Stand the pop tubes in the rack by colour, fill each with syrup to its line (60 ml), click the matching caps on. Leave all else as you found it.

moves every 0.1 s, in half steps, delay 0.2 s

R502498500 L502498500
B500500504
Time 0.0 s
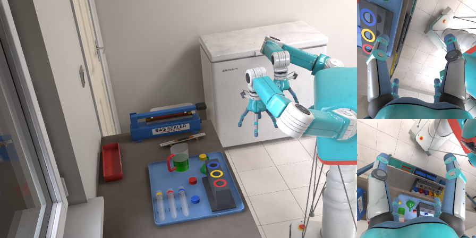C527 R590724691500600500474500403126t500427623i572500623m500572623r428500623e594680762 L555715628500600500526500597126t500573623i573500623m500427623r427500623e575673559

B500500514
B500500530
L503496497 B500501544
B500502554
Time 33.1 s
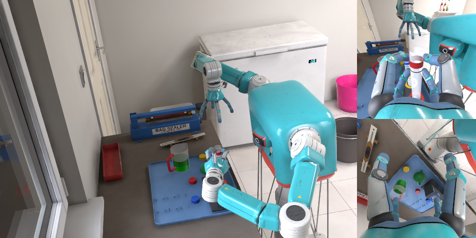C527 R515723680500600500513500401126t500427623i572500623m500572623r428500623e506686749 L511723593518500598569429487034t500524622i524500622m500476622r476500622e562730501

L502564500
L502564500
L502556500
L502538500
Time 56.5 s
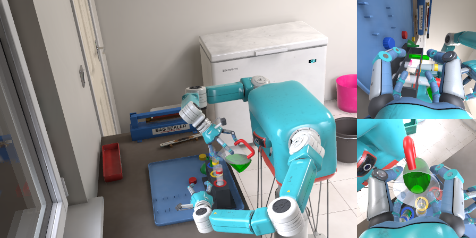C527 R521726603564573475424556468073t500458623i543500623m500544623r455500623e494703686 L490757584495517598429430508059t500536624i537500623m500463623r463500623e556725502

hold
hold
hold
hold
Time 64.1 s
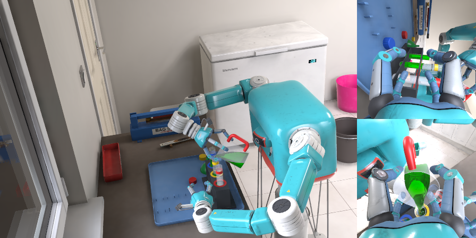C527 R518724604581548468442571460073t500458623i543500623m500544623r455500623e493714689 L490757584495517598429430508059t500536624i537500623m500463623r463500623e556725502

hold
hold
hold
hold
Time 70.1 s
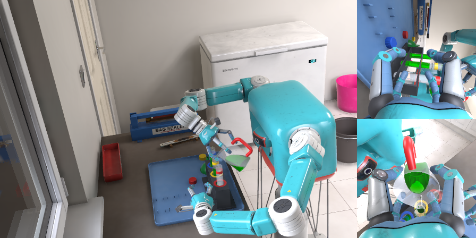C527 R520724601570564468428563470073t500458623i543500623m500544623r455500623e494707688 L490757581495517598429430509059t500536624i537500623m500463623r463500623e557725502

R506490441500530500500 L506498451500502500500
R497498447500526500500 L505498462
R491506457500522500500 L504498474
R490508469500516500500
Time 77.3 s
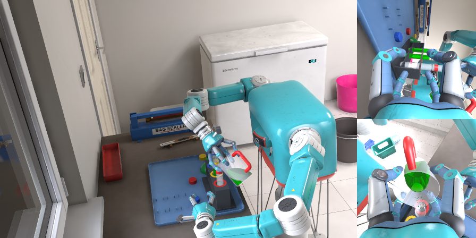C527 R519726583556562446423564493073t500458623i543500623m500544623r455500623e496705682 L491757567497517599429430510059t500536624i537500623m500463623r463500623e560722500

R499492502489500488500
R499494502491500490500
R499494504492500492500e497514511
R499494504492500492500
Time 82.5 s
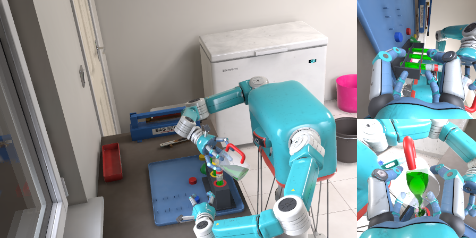C527 R516724585567536435439576478073t500458623i543500623m500544623r455500623e494721689 L491757567497517598429430510059t500536624i537500623m500463623r463500623e560723500

hold
hold
R502498501502500501500
R502498500505500505500
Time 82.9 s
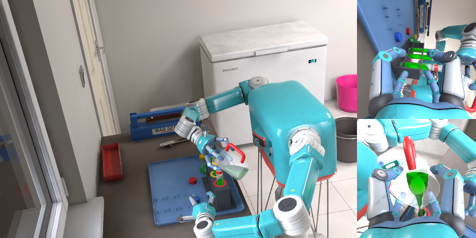C527 R516723585567535435439576478073t500458623i543500623m500544623r455500623e494721689 L491757567497517598429430510059t500536624i537500623m500463623r463500623e560723500

R505502497514500515500
R511506493520500522500
R511504493519500520500
R507502496514500513500
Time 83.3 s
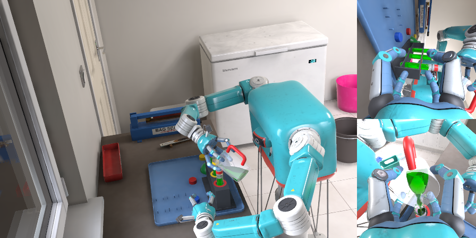C527 R517725585563548439431571485073t500458623i543500623m500544623r455500623e494714687 L491757567497517598429430510059t500536624i537500623m500463623r463500623e560723500

R503498497506500507500
R502498500
hold
hold
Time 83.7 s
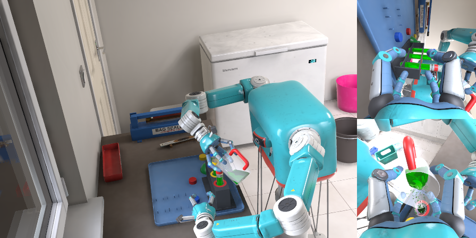C527 R518726584560556442427568489073t500458623i543500623m500544623r455500623e494710685 L491757567497517598429430510059t500536624i537500623m500463623r463500623e560723500

hold
hold
hold
hold
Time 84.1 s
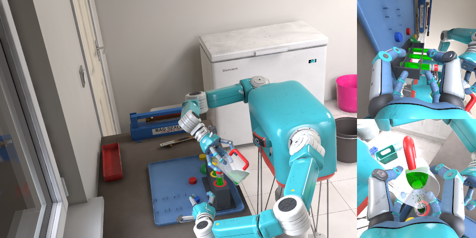C527 R518726584560556442427568489073t500458623i543500623m500544623r455500623e494710685 L491757567497517598429430510059t500536624i537500623m500463623r463500623e560723500

hold
hold
hold
hold
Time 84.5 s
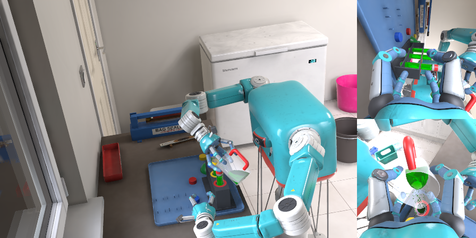C527 R518726584560556442427568489073t500458623i543500623m500544623r455500623e494710685 L491757567497517598429430510059t500536624i537500623m500463623r463500623e560723500

hold
hold
hold
hold
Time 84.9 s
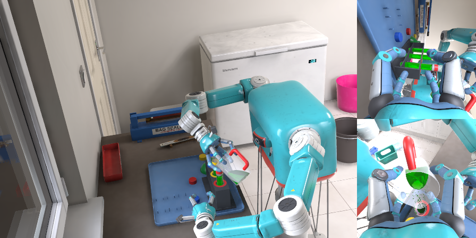C527 R518726584560556442427568489073t500458623i543500623m500544623r455500623e494710685 L491757567497517598429430510059t500536624i537500623m500463623r463500623e560723500

hold
hold
hold
hold
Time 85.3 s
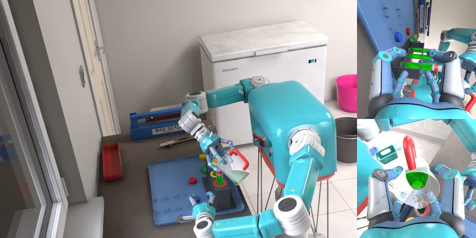C527 R518726584560556442427568489073t500458623i543500623m500544623r455500623e494710685 L491757567497517598429430510059t500536624i537500623m500463623r463500623e560723500

hold
hold
hold
hold
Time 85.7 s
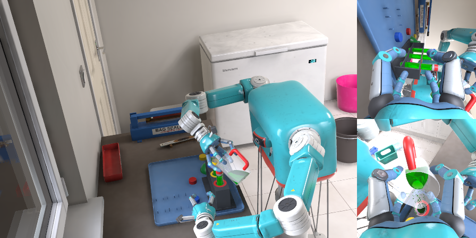C527 R518726584560556442427568489073t500458623i543500623m500544623r455500623e494710685 L491757567497517598429430510059t500536624i537500623m500463623r463500623e560723500

hold
hold
hold
hold
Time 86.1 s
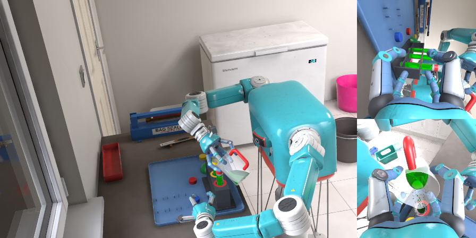C527 R518726584560556442427568489073t500458623i543500623m500544623r455500623e494710685 L491757567497517598429430510059t500536624i537500623m500463623r463500623e560723500

hold
R512494507503500503500
R525492516506500507500
R539488531512500514500
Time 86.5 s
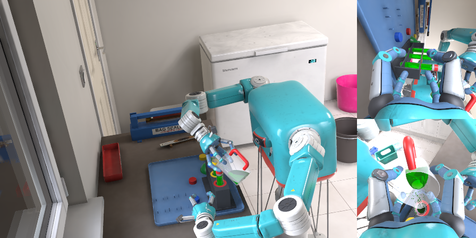C527 R518726584560556443427567490073t500458623i543500623m500544623r455500623e494710685 L491757567497517598429430510059t500536624i537500623m500463623r463500623e560723500

R548486544517502518500e497440528
R548488558522506521500e501422535
R541490572527512524500
R523496585529520524500
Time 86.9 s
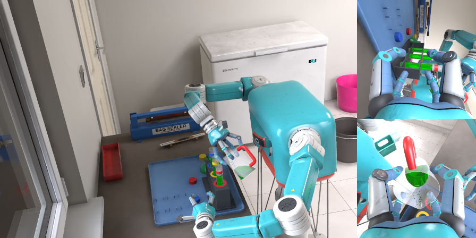C527 R527724594550570450418558499073t500458623i543500623m500544623r455500623e494697692 L491757567497517599429430510059t500536624i537500623m500463623r463500623e560722500

R508502591531526523500
R497504596532532521500
R491506597532534521500 Lt500495500i496500500m500505500r505500500
R485504595534536518500 L500496506496500499500t500494500i495500500
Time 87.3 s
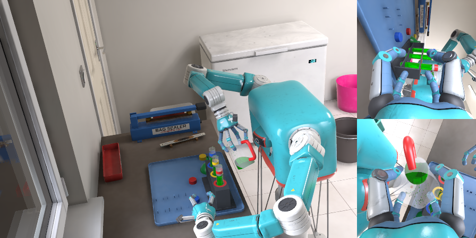C527 R529725614527588461412539527073t500458623i543500623m500544623r455500623e497679705 L491757567497517599429430510059t500536624i537500623m500463623r463500623e560722500

R480502592535538516500 L497498513487500499500t500494500m500506500r505500500
R468498586534538512500e530452538 L495498522479498499500t500496500i495500500m500506500r505500500
R458492581532538511500 L493498529473498499500t500499500i498500500m500502500r502500500
R446488573529538507500 L492496535468498498500t500495498i494500499m500507498r507500498
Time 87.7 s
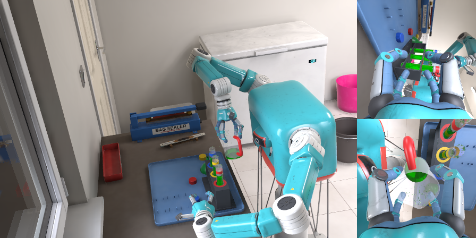C527 R525726632509597477419520555073t500458623i543500623m500544623r455500623e501670713 L490757569497523597428432514048t500530623i532500623m500468623r468500623e559721500

R436488566525538502500 L493498537464498497500t500499500i498500500m500501500r502500500
R425488554517538502500 L491498537464496497500
R419494545511538501500 L491496537464496497500
R414500534506538500500 L491496537464498497500
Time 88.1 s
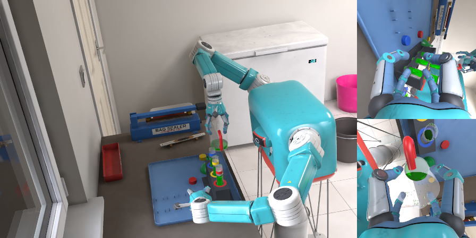C527 R509724650501600497442503581073t500458623i543500623m500544623r455500623e506664723 L488758578496549587426440531042t500528623i528500623m500472623r472500623e555712502

R410506527502538501500 L491498537466498496500
R411518522500538500500 L491500537466498496500e458452531
R416530519500538500500 L491498539465498499500
R425544515500538500500e484524496 L491496537465496499500
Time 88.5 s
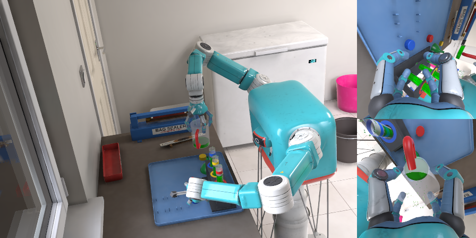C527 R492726656500600500465500594073t500458623i543500623m500544623r455500623e505667727 L486758585496568573425450543043t500528623i529500623m500472623r472500623e549705506

R435558512500538502500e483526492 L493496537466496496500
R445570512500536502500e482532492 L493498539466498496500
R453576510500532500500 L491498539464498497500
R467572506500524500500 L493498537465496499500
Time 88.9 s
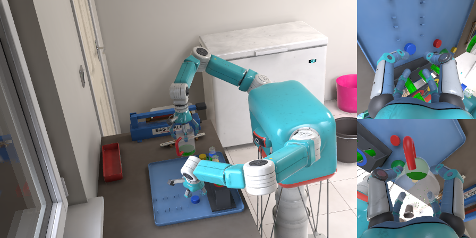C527 R475738659500600500493500600073t500458623i543500623m500544623r455500623e502673726 L484759592497585553423464553043t500528623i529500623m500472623r472500623e539695515

R478564503500518502500 L496500532465496499500
R490546502499510502500 L500506525466498496500
R499532502 L503510520466498496500
R500518500 L507512513467498498500
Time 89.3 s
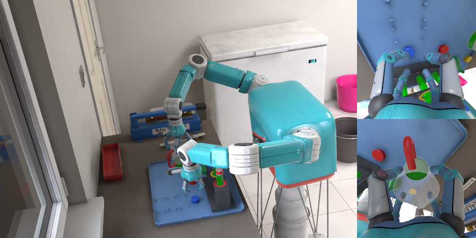C527 R468754661500600501510499599073t500458623i543500623m500544623r455500623e498681725 L483760599498596528422481559043t500528623i529500623m500472623r472500623e529686529

R502510500t500516497i477499495m501477495r523499495 L510514506469498500500
R502502500t500505499i492500499m500492499r508500499 L509512502477498498500
R502500500t500499500i501500500m500501500r499500500 L507506502485498500500
Rt500498500i502500500m500502500r498500500 L504502501494500500500
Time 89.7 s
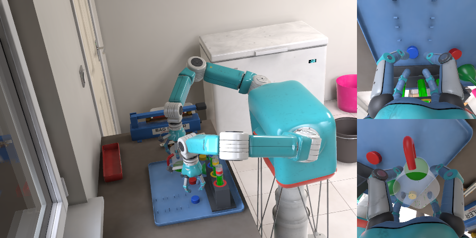C527 R468758661500600500511500599074t500457623i543500623m500544623r455500623e496684725 L484764601500600503420498560043t500528623i529500623m500472623r472500623e522681544

Rt500497500i503500500m500503500r497500500
Rt500496500i504500500m500504500r496500500 L502496500500500500500
Rt500488500i512500500m500511500r489500500
Rm500509500r491500500
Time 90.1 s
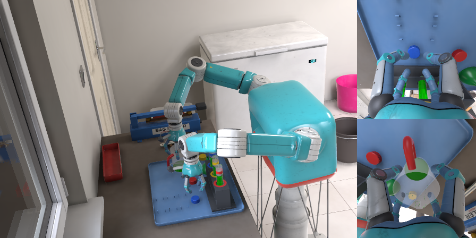C527 R468758661500600500511500599079t500454623i546500623m500547623r452500623e496684724 L485765601500600500420500560043t500528623i529500623m500472623r472500623e521681545

Ri508500500r494500500
Ri503500500
hold
R502494501 L502500501
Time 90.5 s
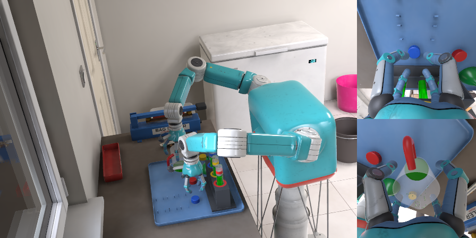C527 R468758661500600500511500599099t500443623i556500623m500556623r443500623e496684724 L485764601500600500420500560043t500528623i529500623m500472623r472500623e521681545

R502480501 L501512498499500502500
R504462501t500507500i496500500m500495500r505500500 L500528494495500505500
R514444505t500514500i488500500m500487500r512500500 L500540494495500505500e491510513
R524438515i488500500r512500500 L500546494495500503500
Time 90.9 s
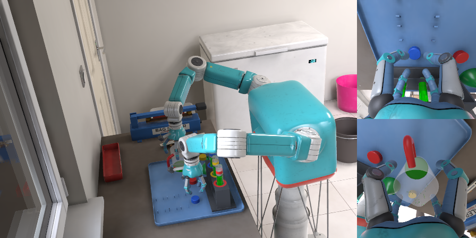C527 R468756661500600500511500599100t500443623i557500623m500556623r443500623e497684725 L484767600499600499420500560043t500528623i529500623m500472623r472500623e521682545

R532448519i489500500m500494500r511500500e522464523 L500536498
R534464518i495500500m500495500r505500500e520470522 L500524500t500495500i496500500m500505500r504500500
R521480511t500498500i499500500m500499500r501500500e510488514 L502512500500500502500t500494500r505500500
R510492506t500503500i486500498m500485498r513500498 L502504500t500494500i496500500m500506500r505500500
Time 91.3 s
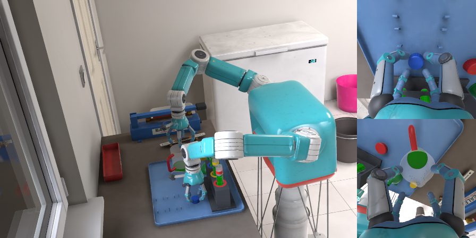C527 R473745664500600500511500599075t500457623i544500623m500545623r456500623e500677729 L484776599497600496420500560043t500528623i529500623m500472623r472500623e519685548

R502498501t500502500i498500500m500498500r502500500 Lt500495500i496500500m500506500r505500500
Rt500509499i489500498m500489498r511500498 Li496500500r505500500
Rt500501500i505500501m500505501r495500501 Lt500499500i496500501m500501500
Lt500494497i494500497m500509496r507500497
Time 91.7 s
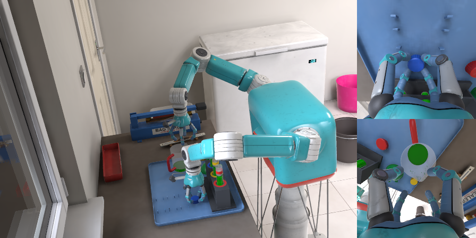C527 R475743665500600500511500599064t500460623i537500623m500537622r463500622e502675731 L484777599496600496420499560031t500522624i524500623m500477624r478500624e518686548

Rt500496501i506500501m500506501r494500501 Lt500486493i483500492m500519490r517500491
L502496500t500481490i476500486m500526485r524500486
Rt500499500 L502490500t500475484i467500478m500535476r533500477
L500478502t500473483i466500476m500536474r534500476
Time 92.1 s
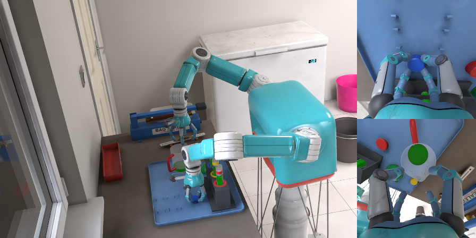C527 R475743665500600500511500599069t500459623i541500623m500541623r459500623e502675731 L484777599496600496420499560028t500520623i522500623m500479623r480500623e518686548

L500458506502500500500i466500477m500537474
L499438513504500501500
L497420519507500502500
L498410525508500500500
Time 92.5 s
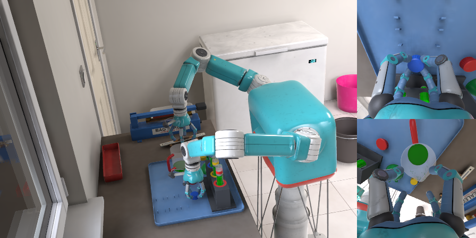C527 R475743665500600500511500599070t500458623i541500623m500541623r459500623e502675731 L484771600496600497420499560027t500519622i521500622m500479623r480500622e519683547

L497404530510500499500
L500404533513500501500
L511406536513500503500
L524412537513500503500e524460498
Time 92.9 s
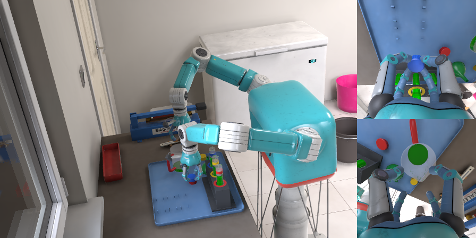C527 R475743665500600500511500599070t500458623i541500623m500541623r459500623e502675731 L483749607495600506420493560027t500519622i521500622m500479623r480500622e524674546

L537420540515500502500
L548428544515500502500
L556446542515500500500
L561466538513500501500
